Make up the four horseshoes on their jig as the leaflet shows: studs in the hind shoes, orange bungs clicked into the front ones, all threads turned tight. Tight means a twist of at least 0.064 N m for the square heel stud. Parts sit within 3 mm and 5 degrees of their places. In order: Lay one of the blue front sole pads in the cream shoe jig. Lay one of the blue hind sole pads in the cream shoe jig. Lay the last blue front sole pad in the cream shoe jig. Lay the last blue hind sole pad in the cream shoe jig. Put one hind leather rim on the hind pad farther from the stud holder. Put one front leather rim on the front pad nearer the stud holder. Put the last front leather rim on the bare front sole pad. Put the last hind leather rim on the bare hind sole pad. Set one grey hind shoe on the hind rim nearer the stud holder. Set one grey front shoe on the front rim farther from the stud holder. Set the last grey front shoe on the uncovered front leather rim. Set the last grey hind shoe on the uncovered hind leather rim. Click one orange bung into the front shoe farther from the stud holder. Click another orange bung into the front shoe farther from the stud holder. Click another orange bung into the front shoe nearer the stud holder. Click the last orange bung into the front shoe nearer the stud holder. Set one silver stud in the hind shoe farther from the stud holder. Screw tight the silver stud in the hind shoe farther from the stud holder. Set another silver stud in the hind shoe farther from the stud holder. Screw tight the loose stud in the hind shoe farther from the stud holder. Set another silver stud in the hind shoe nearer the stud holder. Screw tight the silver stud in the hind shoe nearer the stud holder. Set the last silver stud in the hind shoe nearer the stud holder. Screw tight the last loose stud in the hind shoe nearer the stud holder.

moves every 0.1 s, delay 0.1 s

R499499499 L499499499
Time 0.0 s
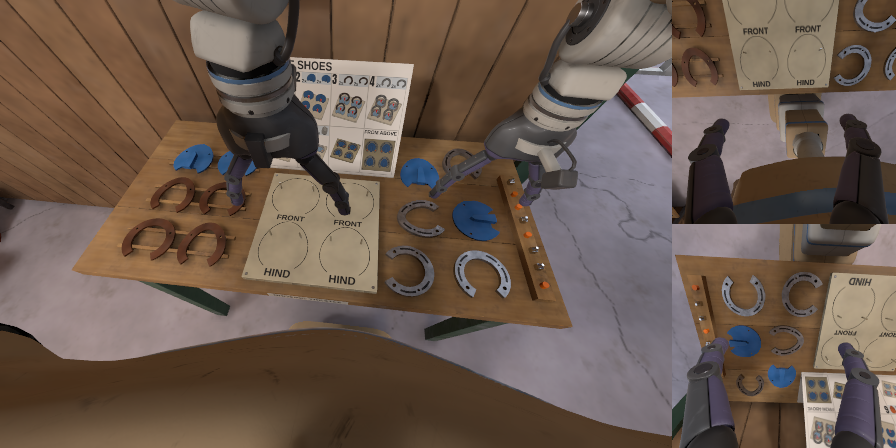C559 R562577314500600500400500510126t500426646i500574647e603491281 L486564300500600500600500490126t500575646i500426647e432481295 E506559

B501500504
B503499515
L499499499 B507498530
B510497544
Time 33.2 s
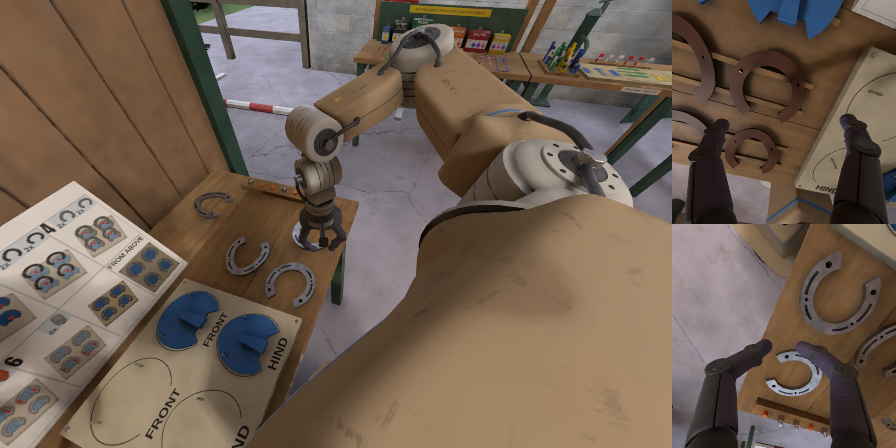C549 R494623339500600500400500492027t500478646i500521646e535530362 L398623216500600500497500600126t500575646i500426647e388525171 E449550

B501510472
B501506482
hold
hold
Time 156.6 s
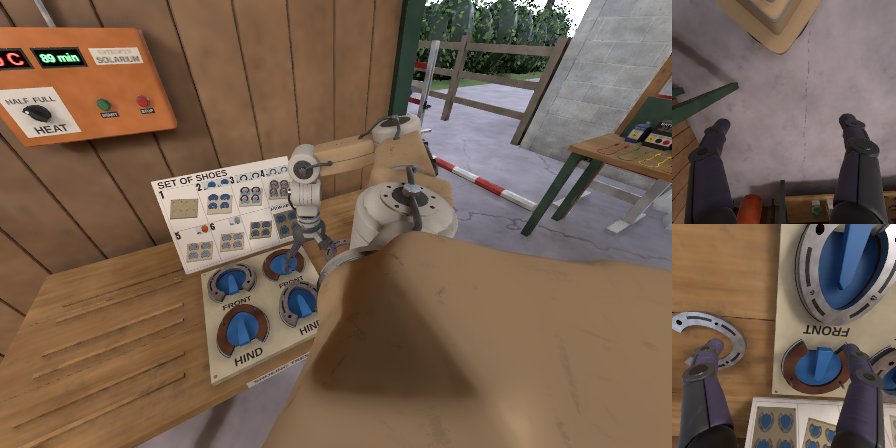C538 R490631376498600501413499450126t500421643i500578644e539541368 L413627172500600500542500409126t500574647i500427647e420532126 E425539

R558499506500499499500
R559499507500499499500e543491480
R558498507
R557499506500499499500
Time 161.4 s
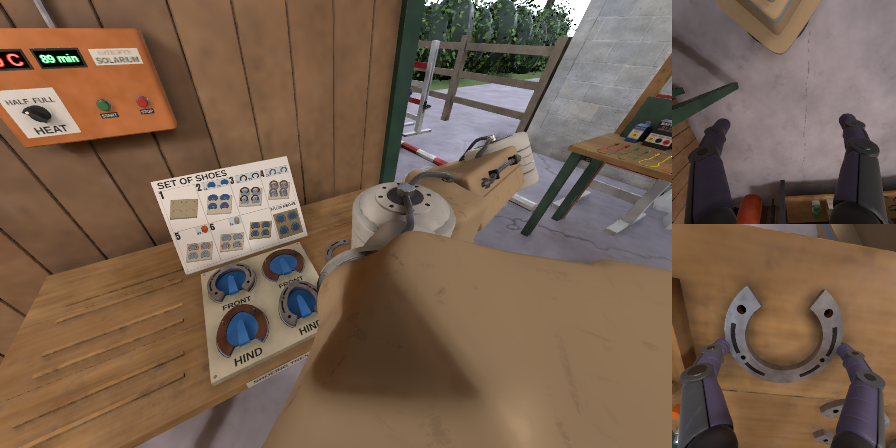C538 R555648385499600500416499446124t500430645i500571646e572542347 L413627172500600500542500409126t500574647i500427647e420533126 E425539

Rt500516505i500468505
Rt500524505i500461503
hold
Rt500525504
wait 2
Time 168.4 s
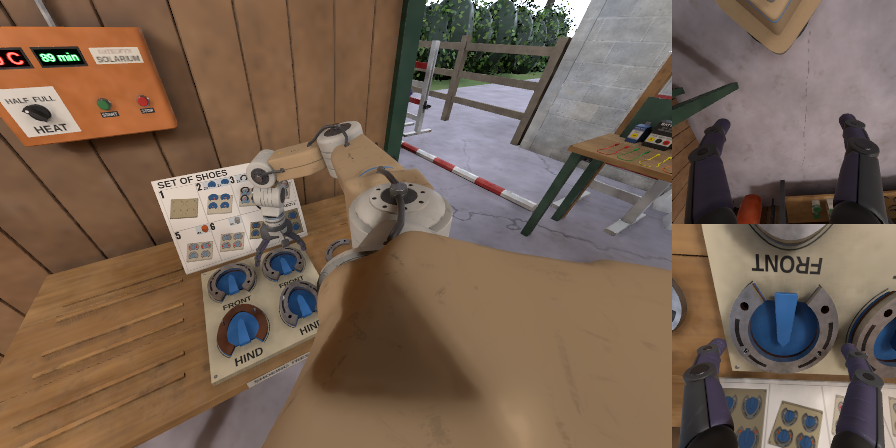C538 R458636385497600505411500454126t500425645i500575645e507543370 L413627172500600500542500409126t500574647i500427647e421532125 E425539

R531487508499526500500t500501501i500498501
R543495511499537500500t500508503i500483505
R549499513498543500500t500496498i500505498
R550499513498543500500i500505498
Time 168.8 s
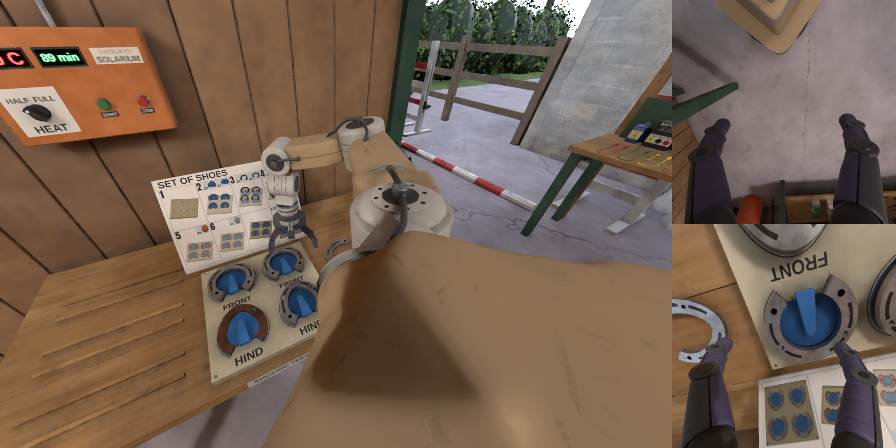C538 R474631390499600504400499499116t500432648i500565649e523541371 L413627172500600500542500409126t500574647i500427647e421532125 E425539

R550498513498543500500
R548498512499542500500
R542499511499536501500
R533501509499529501500
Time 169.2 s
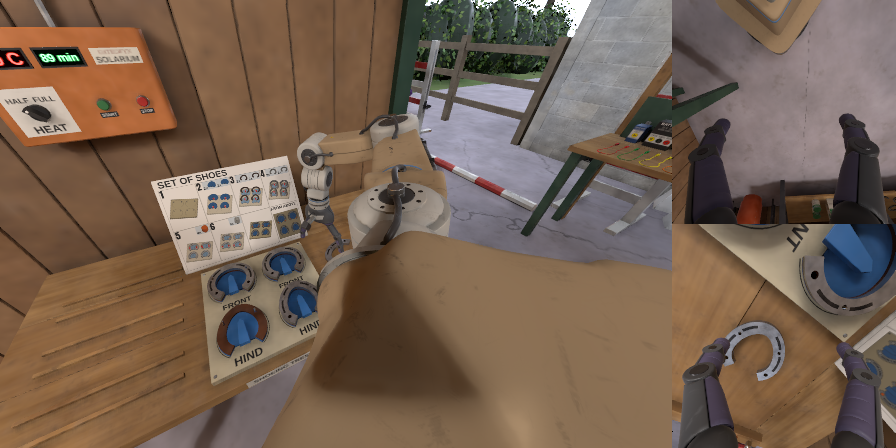C538 R494631396500600502419499559126t500427646i500572647e537539368 L413627172500600500542500409126t500574647i500427647e421532125 E425539

R527505506499523500500
R522508505500518500500
R513510503500511500500
R507510501500506500500
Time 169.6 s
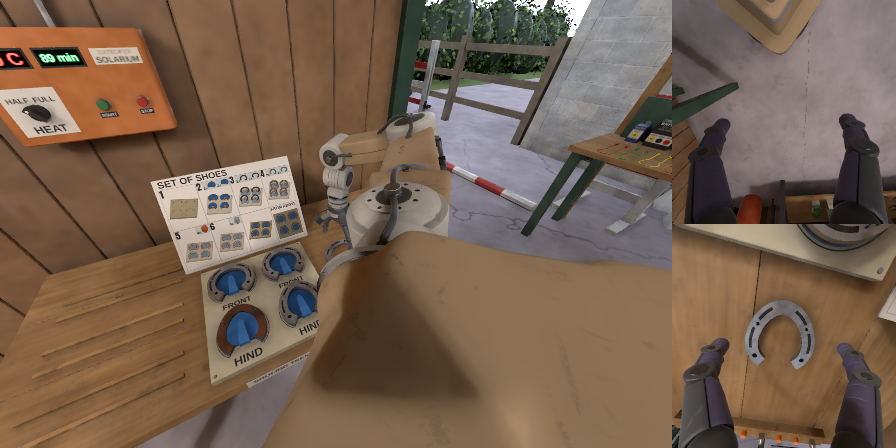C538 R504633399500600500441500580126t500427646i500572647e540539367 L413627172500600500542500409126t500574647i500427647e420532125 E425539

R503506499
hold
hold
hold
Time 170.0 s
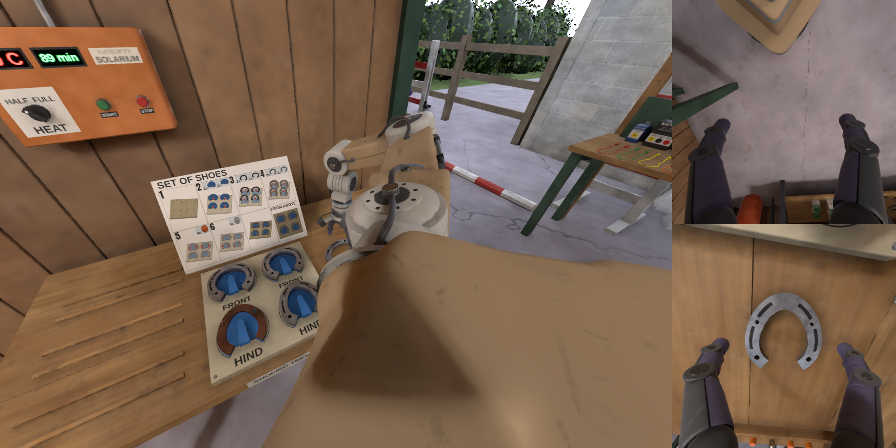C538 R506637399500600500445500583126t500427646i500572647e540539367 L413627172500600500542500409126t500574647i500427647e420532125 E425539

R500498499
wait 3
R500505499
R500513499500501501500
R500516499
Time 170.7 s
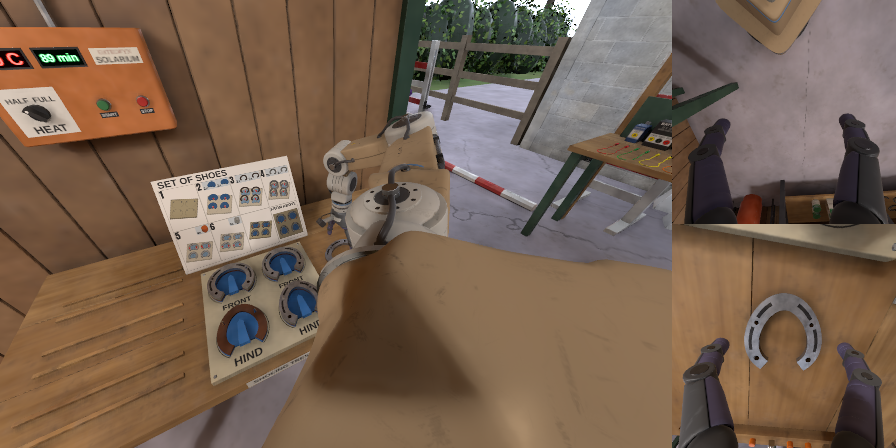C538 R506639399500600500445500584126t500427646i500572646e539540368 L413627172500600500542500409126t500574647i500427647e420532126 E425539

R500516499
R501514498
R501510498
R501505499
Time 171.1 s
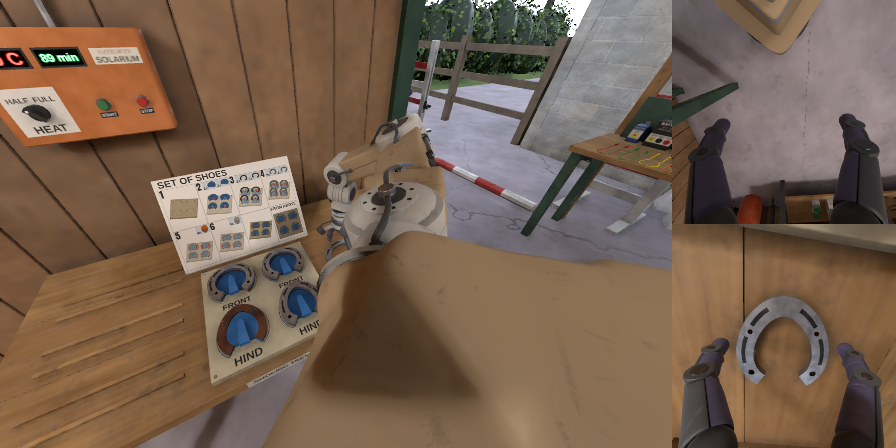C538 R506646399500600500446500584126t500427646i500572646e536541369 L413627172500600500542500409126t500574647i500427647e421532125 E425539

hold
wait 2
Rt500506500i500495500
hold
Rt500505500i500495500
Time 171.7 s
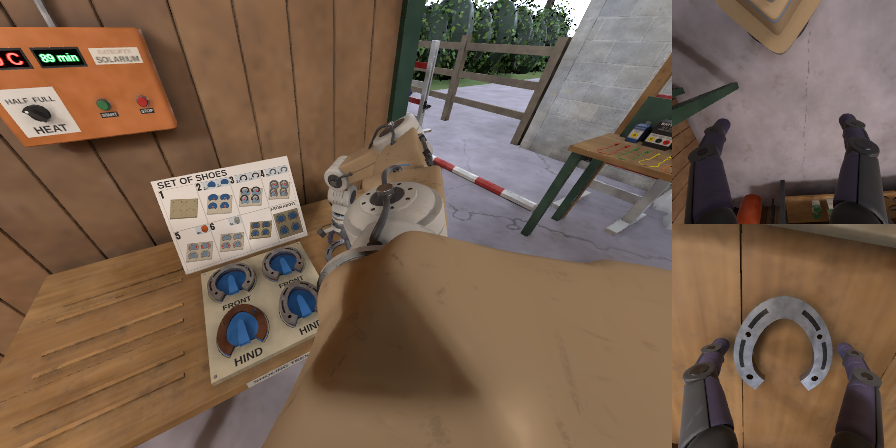C538 R506647399499600500446500584123t500430646i500569647e535542369 L413627172500600500542500409126t500574647i500427647e420532125 E425539

Rt500503500i500495500
Rt500503500i500495500
Rt500503500i500495500
Rt500503500i500496500
Rt500502501i500495501
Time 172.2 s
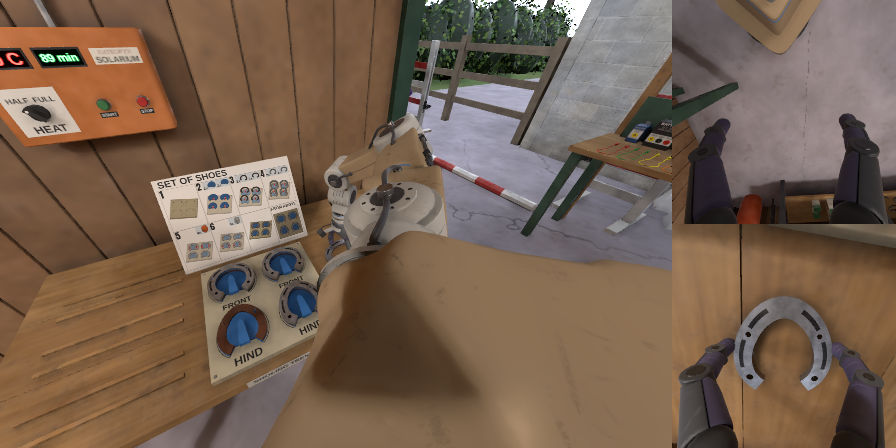C538 R506647399499600500446500584110t500436646i500563646e536542369 L413627172500600500542500409126t500574647i500427647e420532125 E425539

Rt500511502i500482502
Rt500520503i500468502
Rt500523502i500464500
Rt500523502i500463499
Rt500524501
hold
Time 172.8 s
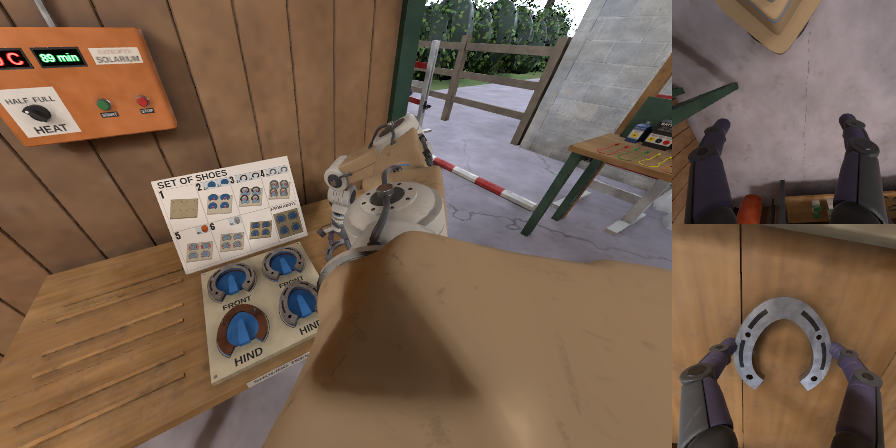C538 R506647399499600500446500584106t500438647i500560647e535542369 L413627172500600500542500409126t500574647i500427647e421532126 E425539

hold
R500490499
R500481498500499500500
R498467496500494500500
R495458492501488500500
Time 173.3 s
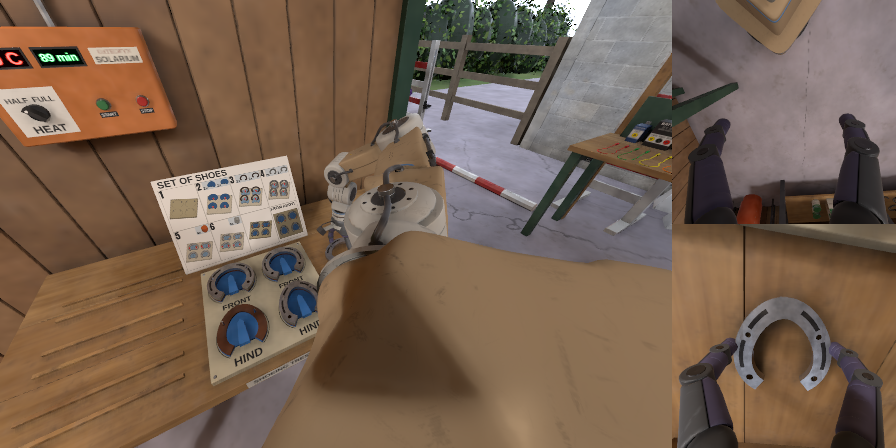C538 R506642399500600500444500583106t500438647i500560647e539540368 L413627172500600500542500409126t500574647i500427647e421532125 E425539

R487465486501475500500
R482480480500462500500
R478490476500455499500
R477496476500454499500
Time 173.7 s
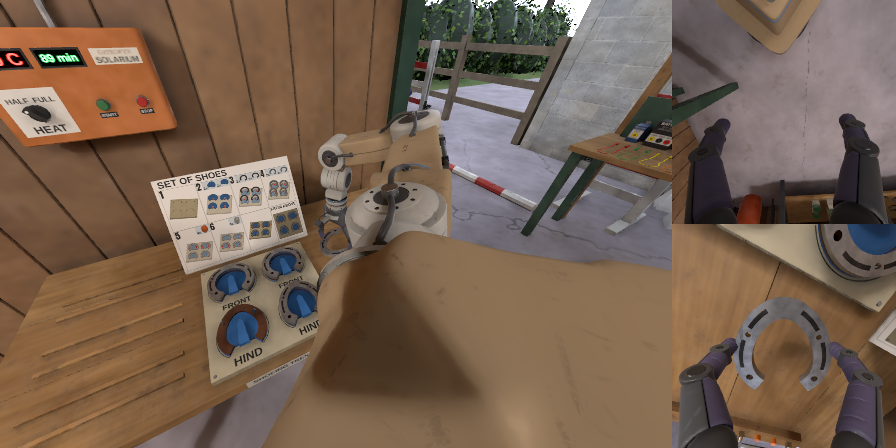C538 R500631394499600501418499558106t500438647i500560647e541538367 L413627172500600500542500409126t500574647i500427647e420532125 E425539

R477497475500453500500
R479498475500454500500
R479497476499455500500
R478497476499455500500
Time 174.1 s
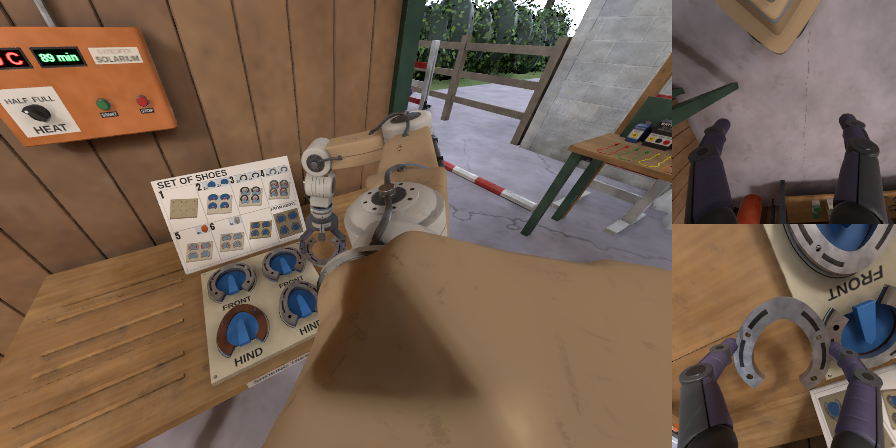C538 R489631382500600501402500482106t500438647i500560647e535539369 L413627172500600500542500409126t500574647i500427647e421532125 E425539

R478497476500455500500
R478497475500454500500
R478497475500454500500
R479497476500455501500
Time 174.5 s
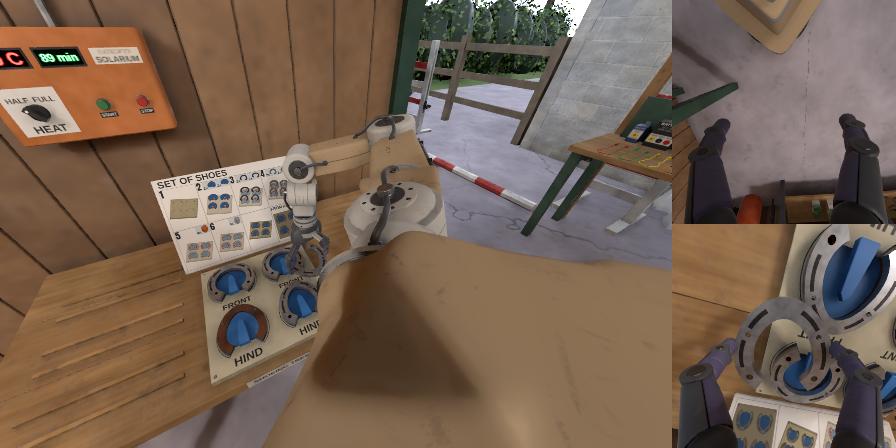C538 R481631373500600500430500428106t500438647i500560647e530541370 L413627172500600500542500409126t500574647i500427647e421532125 E425539

R478497475500454501500e475504503
R478497476500454500500e473504501
R478497477501455500500e472504500
R478498476500455500500e471504499
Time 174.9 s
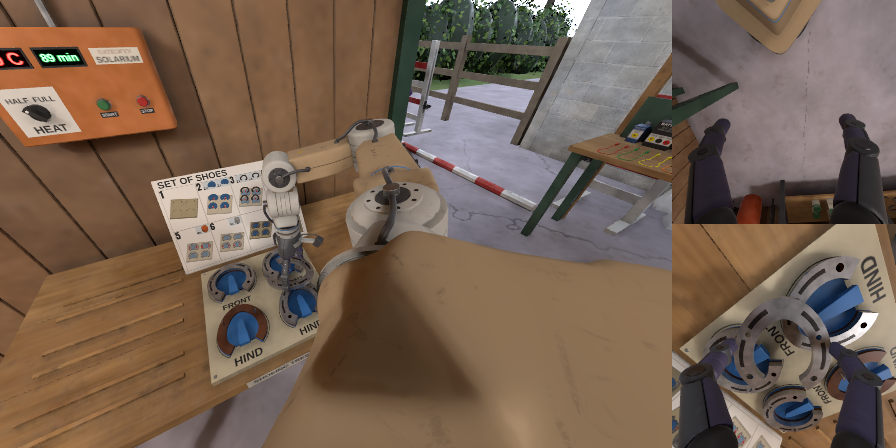C538 R470631361500600500501500400106t500438647i500560647e517543371 L413627172500600500542500409126t500574647i500427647e421532125 E425539

R478497475500454500500e471501498
R479497475500455500500e470494497
R479497476500455501500e466491495
R478497476500454501500e466492493
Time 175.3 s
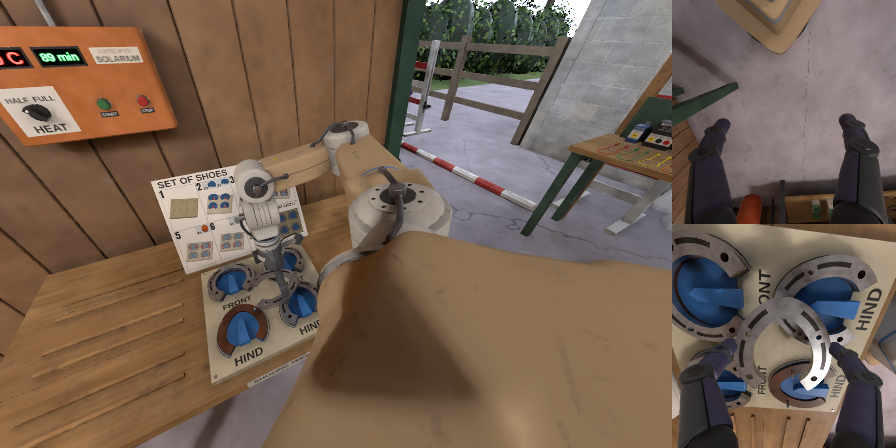C538 R460631351500600500565500424106t500438647i500560647e504542369 L413627172500600500542500409126t500574647i500427647e421532125 E425539

R479497476501454500500e466496491
R479497476500455500500e468492490
R480497477500457500500e470490488
R480497478500458501500
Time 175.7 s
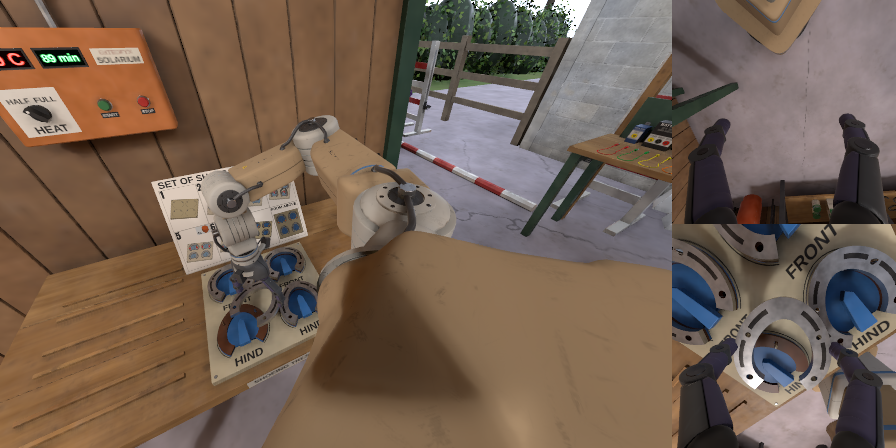C538 R450631341500600500599500485106t500438647i500560647e490538365 L413627172500600500542500409126t500574647i500427647e421532125 E425539

R482500480500461501500
R484502482500466500500
R490504487500477500500
R495506492500487501500
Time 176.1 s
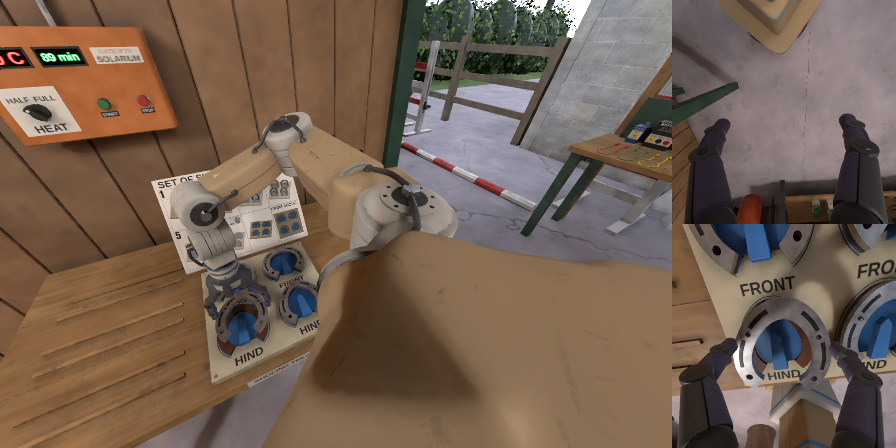C538 R442632333500600500592500539106t500438647i500560647e481539360 L413627172500600500542500409126t500574647i500427647e421532126 E425539

R499503497500495501500
hold
R501498500500500500500
hold
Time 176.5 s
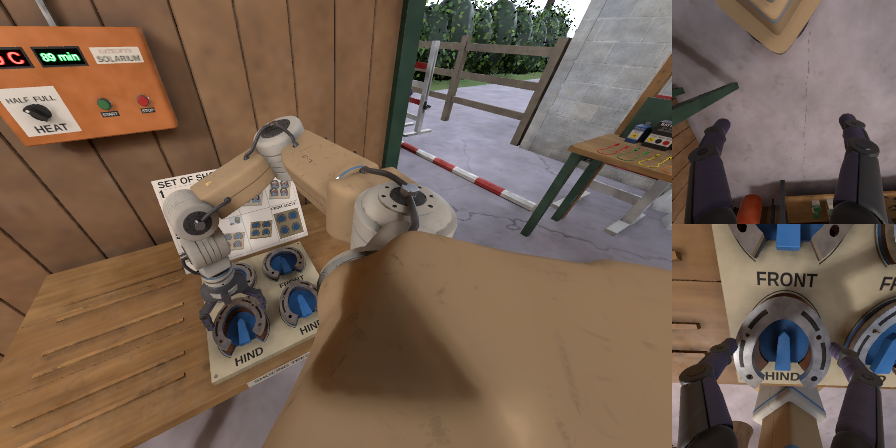C538 R441634332500600500589500546106t500438647i500560647e480540359 L413627172500600500542500409126t500574647i500427647e421532126 E425539

hold
hold
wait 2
R502497500
hold
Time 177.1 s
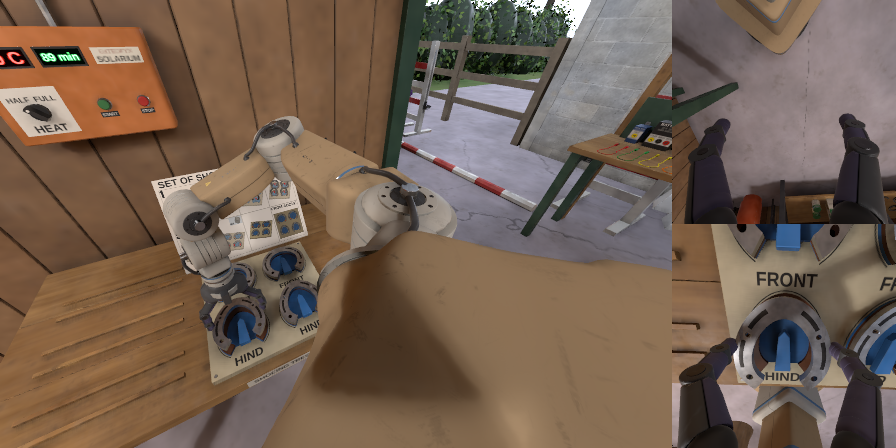C538 R442634332500600500589500546106t500438647i500560647e480540360 L413627172500600500542500409126t500574647i500427647e421532126 E425539

hold
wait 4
R500500500500499500500
R500503501
R501506501
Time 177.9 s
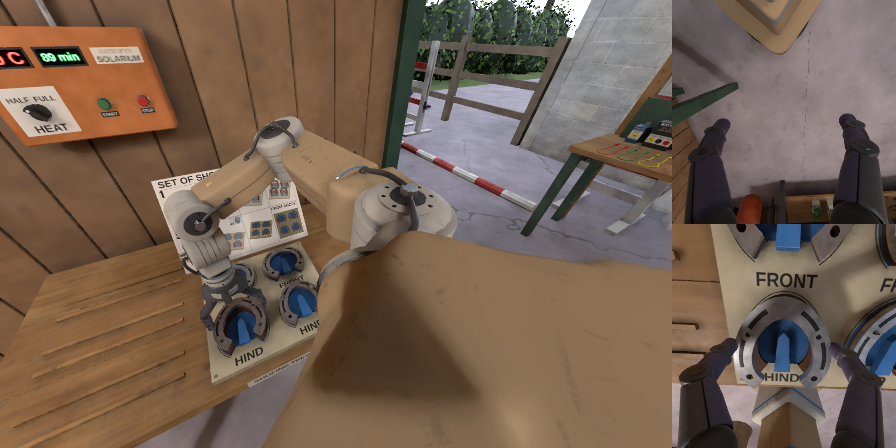C538 R441635332500600500588500547106t500438647i500560647e480540359 L413627172500600500542500409126t500574647i500427647e421532126 E425539

R501507500
R501507499
R501506499
hold
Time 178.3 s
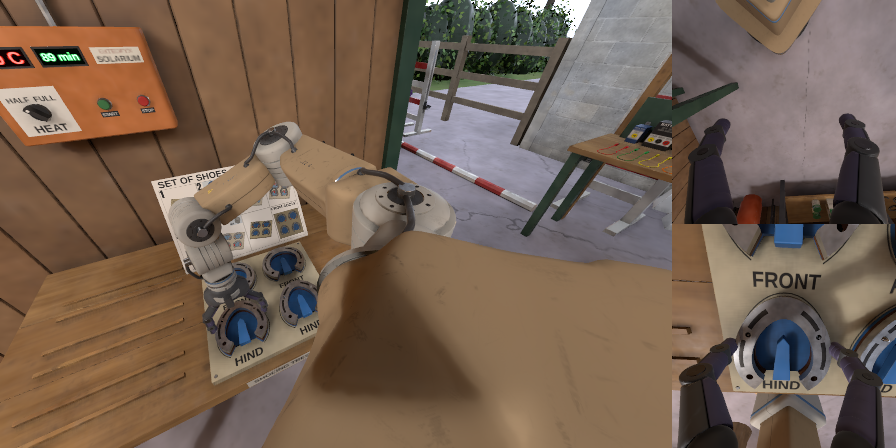C538 R442639332500600500589500547106t500438647i500560647e479542359 L413627172500600500542500409126t500574647i500427647e421532126 E425539

hold
R501497499500500501500
hold
hold
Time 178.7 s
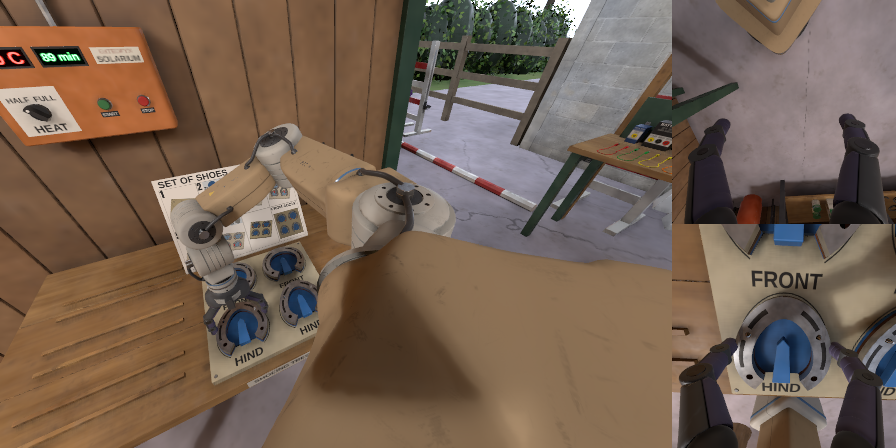C538 R442640332499600500588501547106t500438647i500560647e480543359 L413627172500600500542500409126t500574647i500427647e421532126 E425539

R501498500t500518502i500472501
Rt500506501i500491501
Rt500499500i500501500
Rt500497500i500503500
Rt500495500i500505500
Rt500489499i500512500
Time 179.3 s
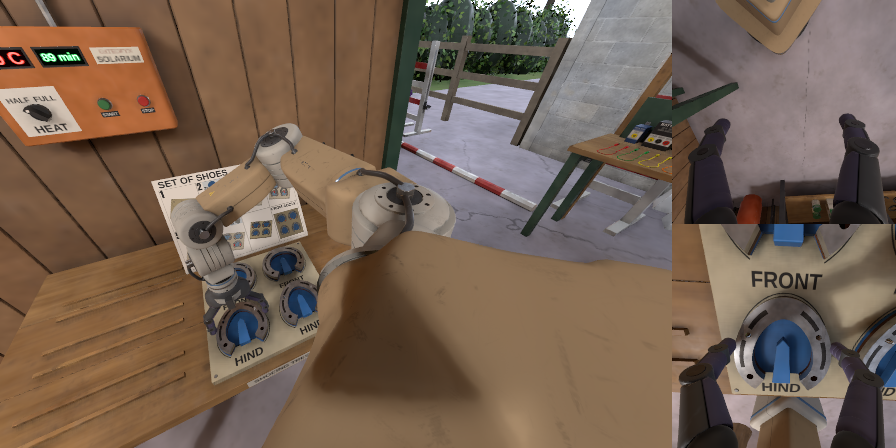C538 R442640332499600500588501547114t500434646i500564647e480543359 L413627172500600500542500409126t500574647i500427647e421532126 E425539

Rt500492500i500509500
Rt500496500
hold
hold
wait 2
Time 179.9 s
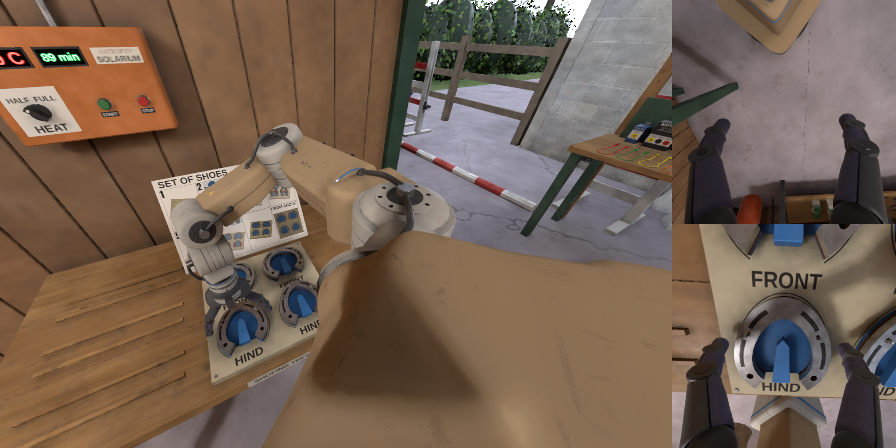C538 R442640332499600500589501547126t500426646i500573647e480543359 L413627172500600500542500409126t500574647i500427647e421532126 E425539

R501493499
R501485499
R501478500
R501475500
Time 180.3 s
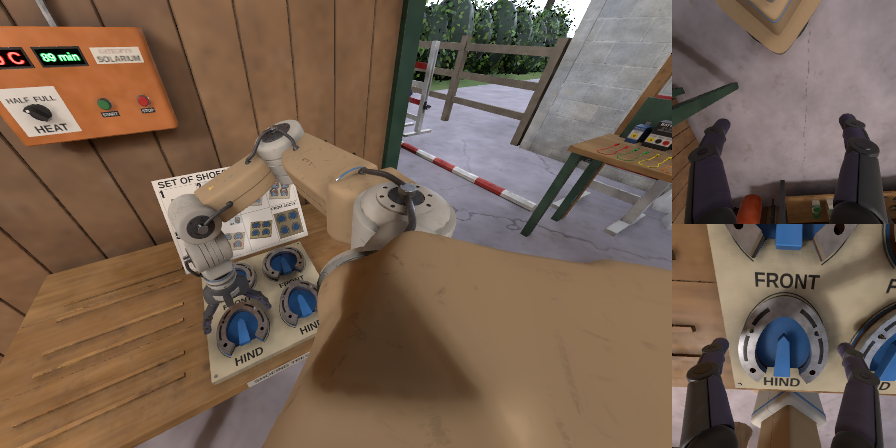C538 R442636332499600500589501547126t500426646i500573647e480541360 L413627172500600500542500409126t500574647i500427647e421532126 E425539

R501479499
R501485499
R501493500
hold
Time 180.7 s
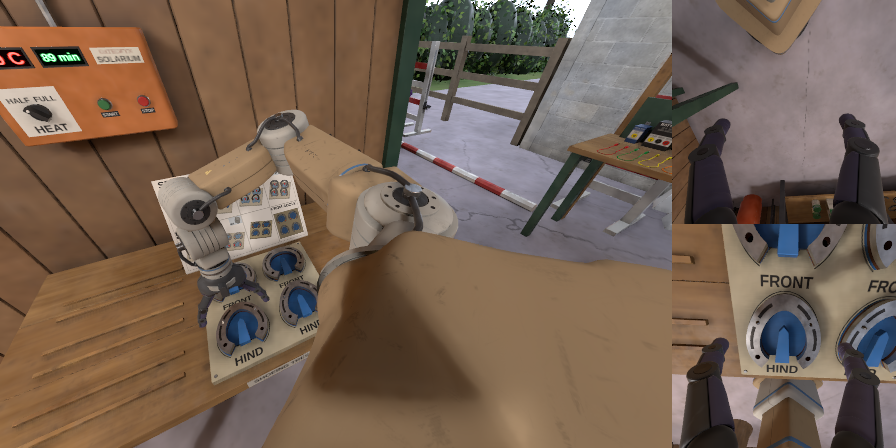C538 R441628332499600500589501547126t500426646i500573647e481537361 L413627172500600500542500409126t500574647i500427647e421532126 E425539

hold
hold
hold
hold
Ri500501500
Rt500499500
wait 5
R511499503500506500500t500512500i500488500e506497504
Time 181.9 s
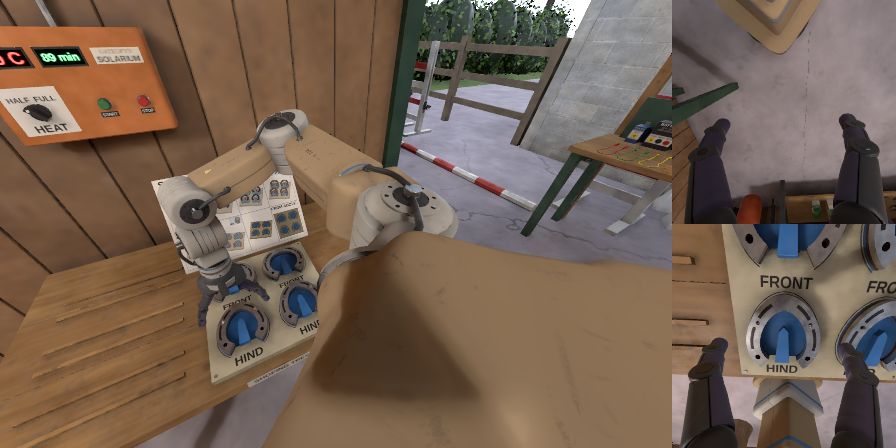C538 R441628332499600500589501547126t500425646i500574647e481537360 L413627172500600500542500409126t500574647i500427647e421532126 E425539

R523499508500514500500
R537499515500522500500t500510499i500489499
R548500520500528500500t500507499i500490499
R554500522500532500500t500507500i500489500
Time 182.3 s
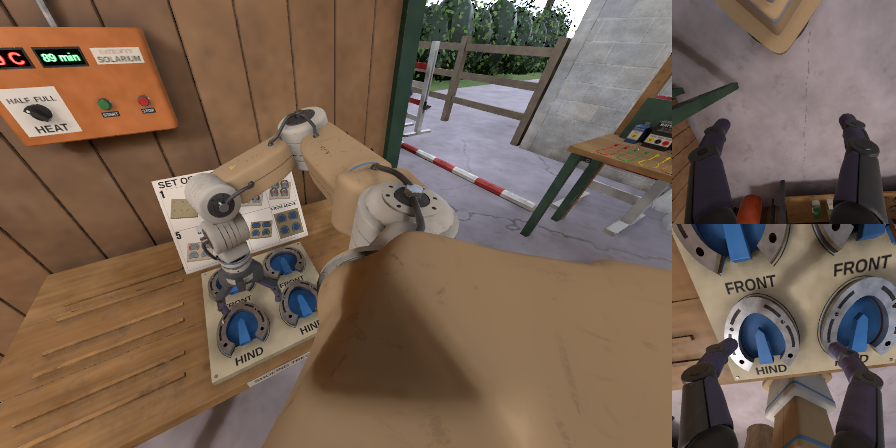C538 R456629339499600500599501517104t500439646i500559647e496537367 L413627172500600500542500409126t500574647i500427647e421532126 E425539

R553500521500532500500t500506500i500488500
R553500521500532499500t500506500i500488500
R555500522500533499500t500507500i500488500
R554500521500533499500t500507500i500488500
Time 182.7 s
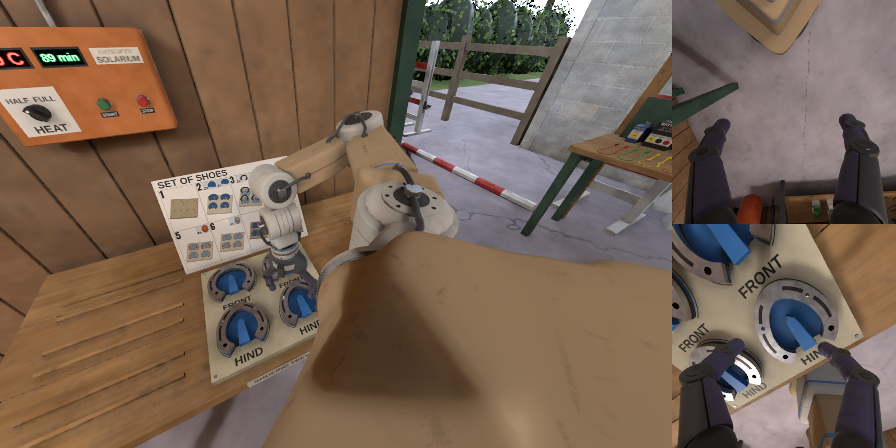C538 R479629348499600501594501467081t500447646i500545647e523540371 L413627172500600500542500409126t500574647i500427647e421532126 E425539

R554500521499533499500t500508500i500488500
R555500521499533500500t500508500i500488500
R554500521500533500500t500508500i500488500e558493478
R553500521501532499500t500508500i500488500
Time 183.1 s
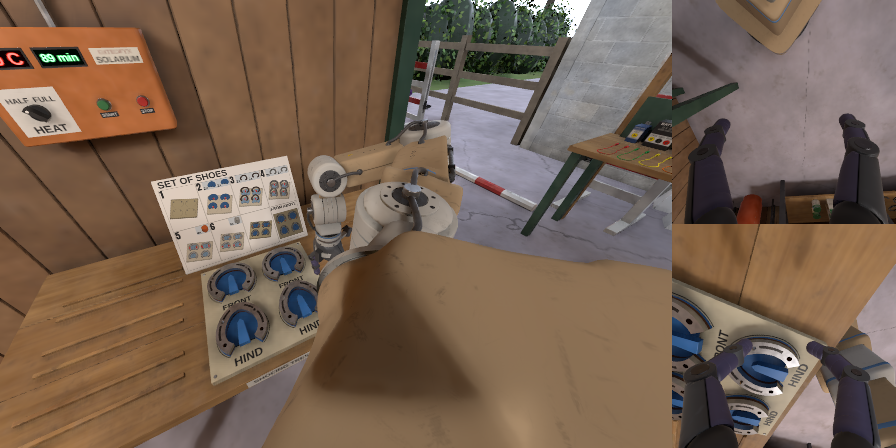C538 R503630358499600499566500425058t500457646i500531647e552541363 L413627172500600500542500409126t500574647i500427647e420533126 E425539

R554499522501532499500t500511500i500488500e541478474 Le500500501
R554499522500533500500t500512500i500495500e536481472
R554499523500533500500t500512500i500495500e532488472
R554500522501533500500t500512500e527496473
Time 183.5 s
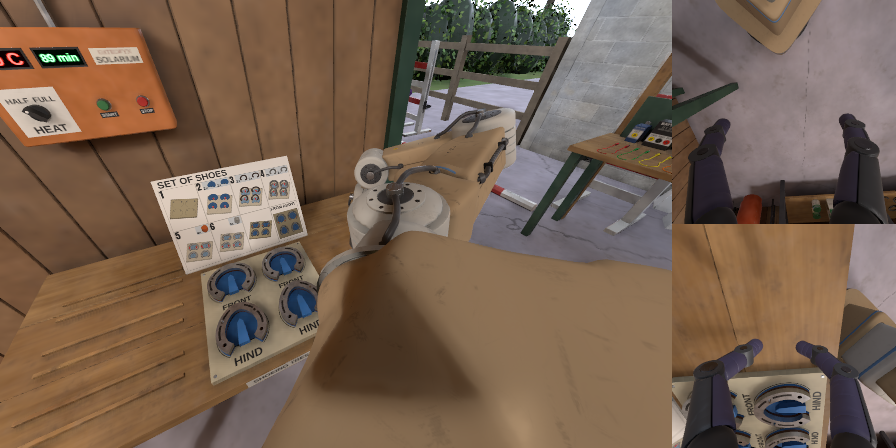C538 R526630369499600499522500403035t500470646i500521647e569533351 L413627172500600500542500409126t500574647i500427647e420532126 E425539

R555500521501533499500t500504499i500492498e522498476
R554500520500532500500t500516494i500474489e517499480
R553499521500533500500t500505499i500494498e512500485
R554500522500533499500t500516495i500482492e508502490
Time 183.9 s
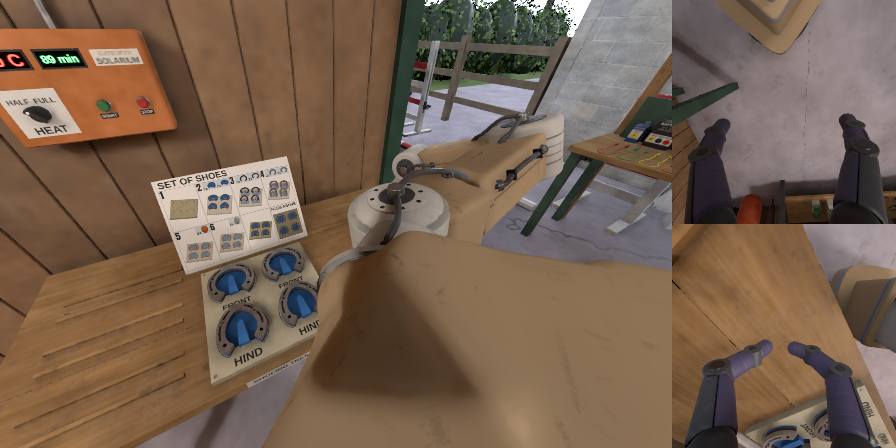C538 R550631378499600499472499404003t500484643i500504641e577533342 L412627172500600500542500409126t500574647i500427647e420533126 E425539

R554500522501533499500t500496503i500515505e504503495
R553499520501532499500i500514505e500505500
R549499519500529500500e498507504
R541500516500525500500
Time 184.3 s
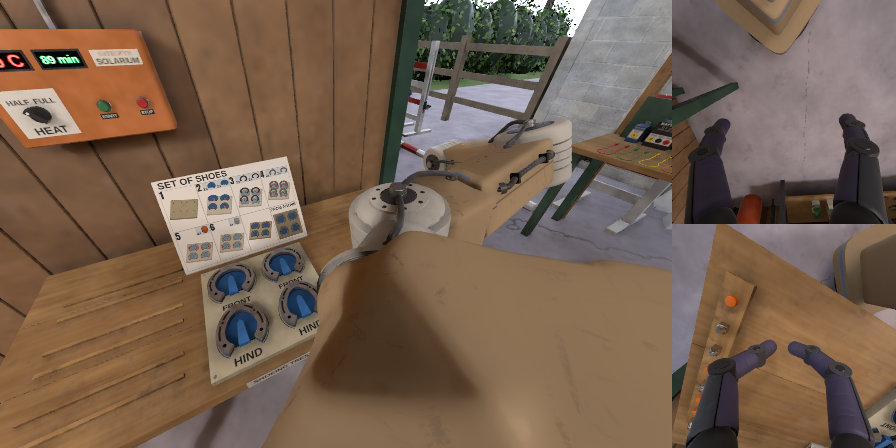C538 R572631388499600499431499427019t500481646i500517646e577535341 L412627172500600500542500409126t500574647i500427647e420532126 E425539

R533500513501520499500
R527503510501516499500
R522505508501513499500
R515508506500509499500
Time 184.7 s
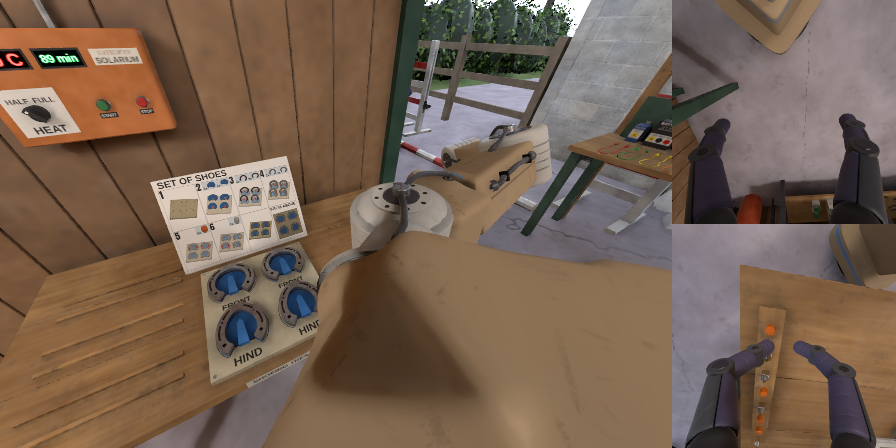C538 R584633393499600500415499448022t500481646i500519646e573539346 L412627172500600500542500409126t500574647i500427647e420532126 E425539

R509509503500505499500
R504505501
R502501499501501500500
hold
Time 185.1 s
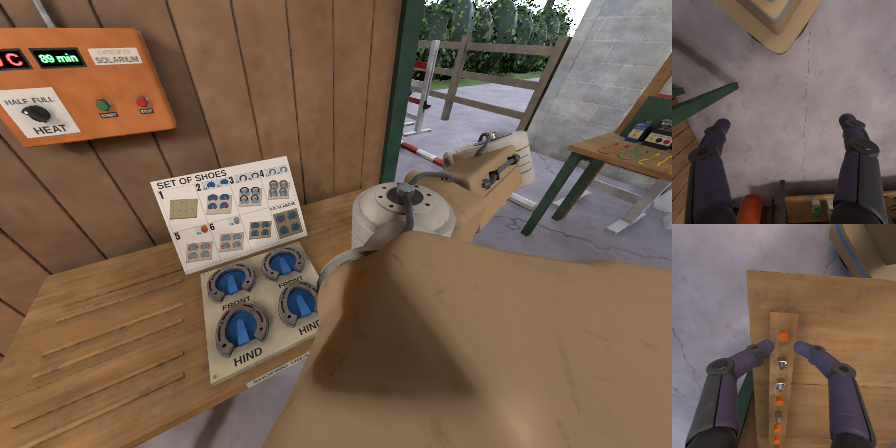C538 R587636394500600500412500452022t500481646i500519647e572541348 L412627172500600500542500409126t500574647i500427647e420532126 E425539

R501498499500500500500
hold
hold
R500499499
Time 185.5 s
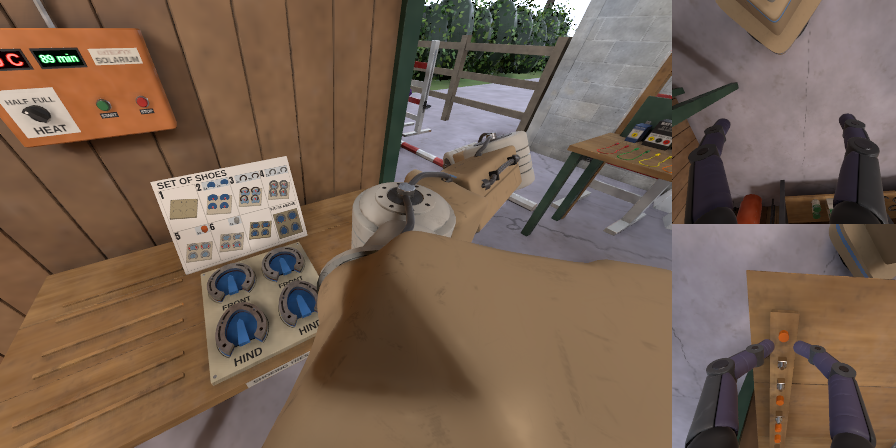C538 R587636394500600500412499453022t500481646i500519647e571541348 L412627172500600500542500409126t500574647i500427647e420532126 E425539

hold
R500499498
R499499498
hold
hold
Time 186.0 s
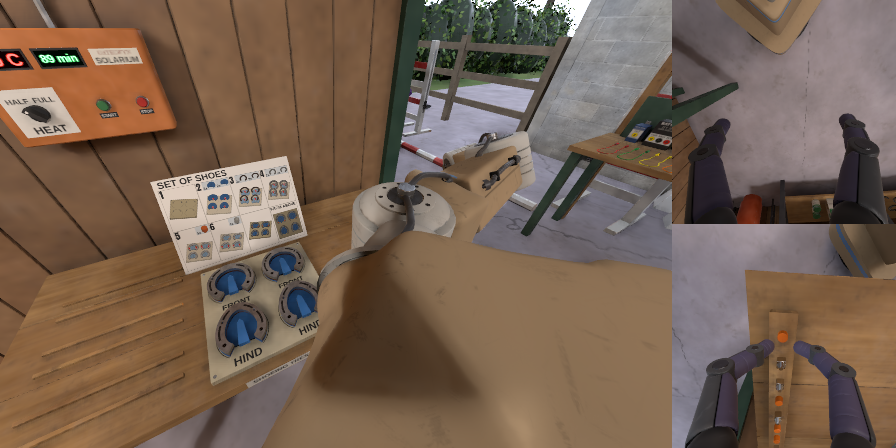C538 R586636394500600500412500452022t500481646i500519647e572542348 L412627172500600500542500409126t500574647i500427647e420532126 E425539

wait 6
R501498499
hold
hold
hold
hold
hold
R501503499500501500500
R502509499
R502511499501501500500
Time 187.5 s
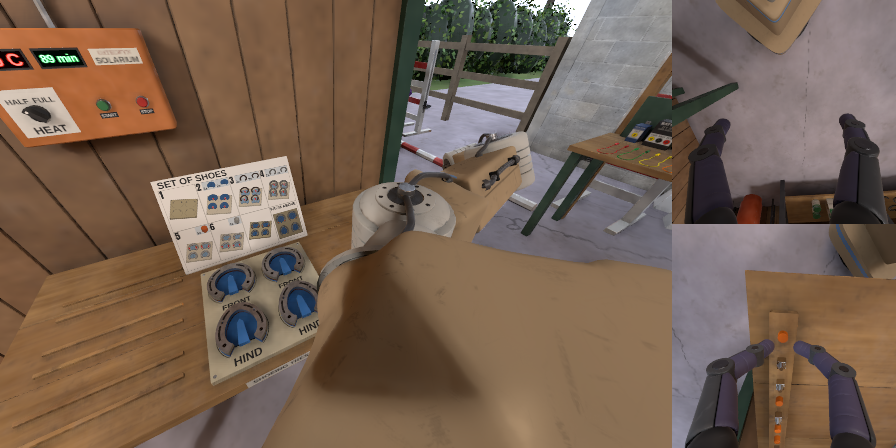C538 R587637394500600500412499453022t500481646i500519647e571543348 L412627172500600500542500409126t500574647i500427647e420532126 E425539

R501510499
R501507498
R501504499
R500502499
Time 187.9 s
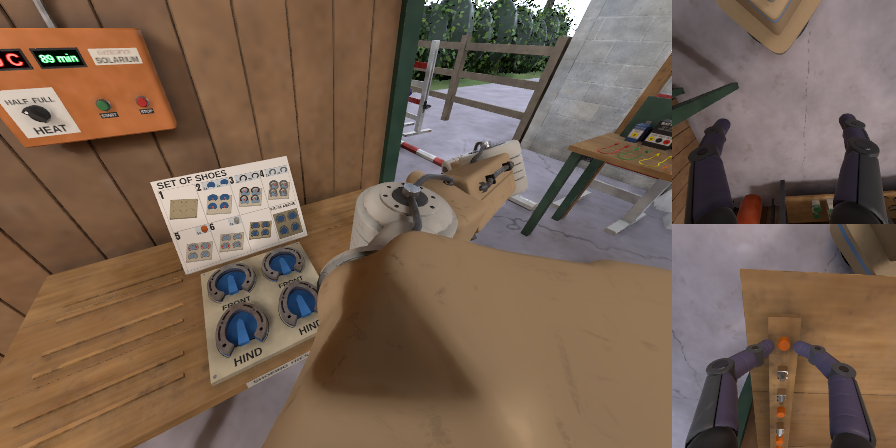C538 R587642394500600500411500454022t500481646i500519647e571545348 L412627172500600500542500409126t500574647i500427647e420532126 E425539

hold
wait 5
Rt500505500i500496500
hold
Rt500502500i500499500
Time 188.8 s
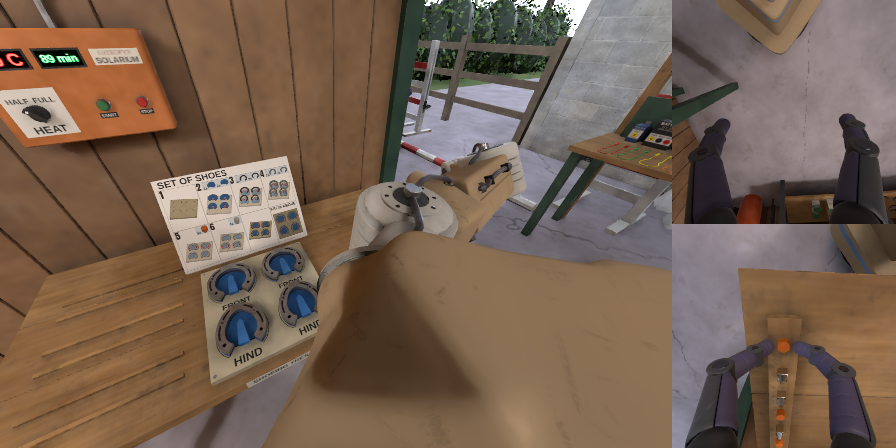C538 R587642394500600501411500454019t500482646i500517646e570546349 L412627172500600500542500409126t500574647i500427647e420532126 E425539

Rt500503499i500497499
Rt500503498i500496498
hold
hold
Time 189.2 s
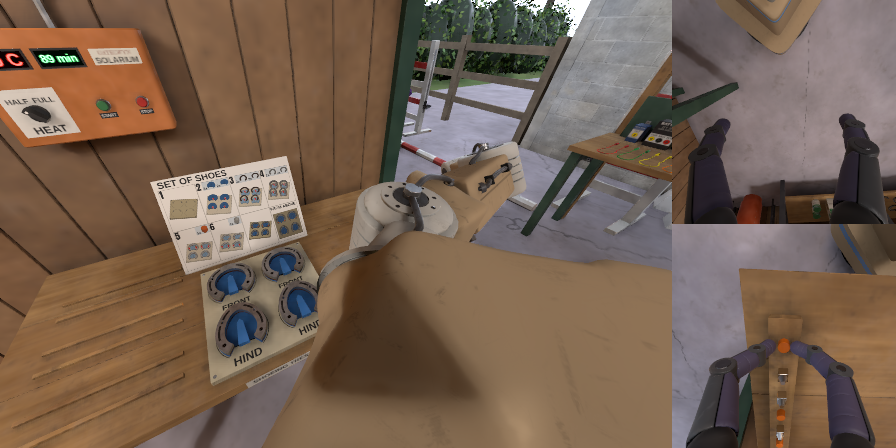C538 R587642394500600501411500454015t500482646i500514645e570546348 L412627172500600500542500409126t500574647i500427647e420532126 E425539

Ri500499500
hold
hold
hold
